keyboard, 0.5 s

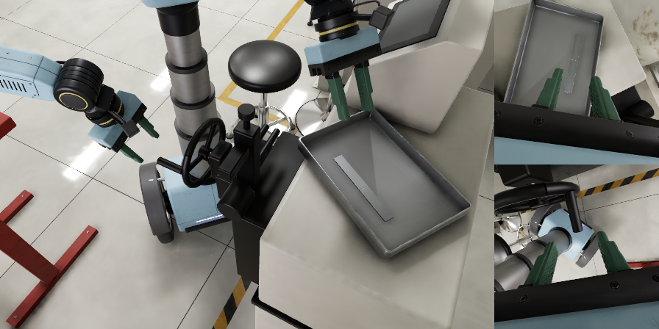R -235 636 520, 31 95 12, -46 25 -85, 55. L 176 461 454, 28 78 -56, -89 -1 -45, 38. Camera 964, -1 81 59, 100 2 0

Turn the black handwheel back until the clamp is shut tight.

R> a7 r19 s1
